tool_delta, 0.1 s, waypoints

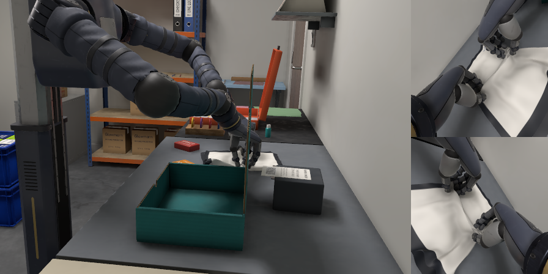R 126 370 1166, 1 100 0, 89 -1 46, 11, tips 15 27 124, 21 52 126, 4 55 126, -12 48 122, -28 50 110. L 127 370 1292, 1 100 -1, -87 1 49, 9, tips 15 -33 125, 21 -61 126, 4 -54 126, -13 -50 122, -28 -50 109. Base. Camera 386, 1 24 97, 100 -3 0

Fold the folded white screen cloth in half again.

R497498504501500502489t505540482i497478489m500489494r500500500l500499500 L498501504499500500491t500491500i500500500m500501499r500503500l500500500 B500500500
